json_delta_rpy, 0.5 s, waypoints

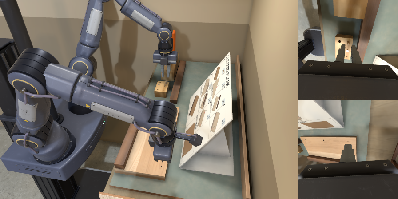R 519 -193 167, 0 31 -95, -1 -95 -31, 0. L 411 361 101, 0 0 -100, 100 0 0, 16. Base. Camera 617 -713 798, -21 76 -61, 97 23 -6

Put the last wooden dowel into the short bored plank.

{"right": {"position": {"x": 0.1, "y": 0.0, "z": -0.2}, "grip": 0.01}, "left": {"position": {"x": 0.3, "y": -1.1, "z": -38.1}, "rotation": {"roll": 0.0, "pitch": 0.0, "yaw": -0.1}}, "base": {"forward": 0.1, "left": -0.1, "turn_left": 0.0}}
